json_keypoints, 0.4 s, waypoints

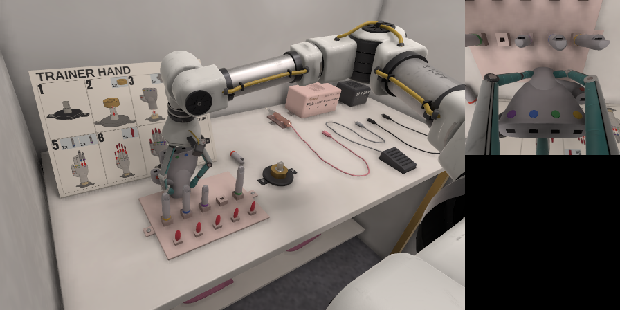R 601 -51 35, 10 -1 -99, 51 86 5, 35, tips 0 -28 198, 25 18 199, -11 7 196. Camera 68 182 525, 67 -48 -56, -54 -84 8
{"arm": {"points": [589.1, -50.1, 154.3, 587.4, -74.4, 33.6, 615.4, -27.6, 36.2], "thumb": [0.0, -27.7, 198.3], "index": [25.1, 17.9, 198.9], "middle": [-10.8, 6.5, 195.7]}}

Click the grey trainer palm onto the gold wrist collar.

{"arm": {"points": [590.2, -48.8, 163.1, 592.7, -66.5, 42.8, 613.2, -32.6, 44.7], "thumb": [0.0, 7.4, 185.8], "index": [-14.9, -15.2, 179.0], "middle": [17.1, -9.4, 181.2]}}
